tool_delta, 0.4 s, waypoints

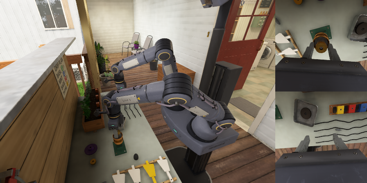R -135 500 788, 0 100 0, -30 0 95, 71. L -131 554 507, 0 100 0, 4 0 100, 42. Base. Camera 690, -1 50 87, 100 3 0

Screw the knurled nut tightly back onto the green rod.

R500500500500500500500 L500501500500500401500
